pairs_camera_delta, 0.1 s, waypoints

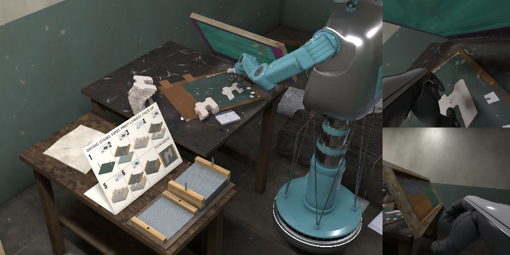R 709 -351 2634, -72 65 24, -58 -76 31, 55, tips 15 11 124, 21 82 126, 4 82 126. L 222 -220 2634, 0 80 60, 60 48 -64, 26, tips 16 -18 106, 17 -75 108, 6 -44 75. Base. Camera 1500, 1 -80 -60

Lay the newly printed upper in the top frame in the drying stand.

R: position x=+0 y=+0 z=+0 rotation rx=-0.3 ry=-0.1 rz=+0.0 grip=+1 thumb thumb_x=+0 thumb_y=+0 thumb_z=+0 index index_x=+0 index_y=+1 index_z=+0 middle middle_x=+0 middle_y=+0 middle_z=+0 | L: position x=-7 y=+6 z=+12 rotation rx=+0.7 ry=+0.4 rz=+1.0 grip=-1 thumb thumb_x=+0 thumb_y=+0 thumb_z=+0 index index_x=+0 index_y=+1 index_z=+0 middle middle_x=+0 middle_y=+0 middle_z=+0 | base forward=+0 left=+0 turn_left=+0.0
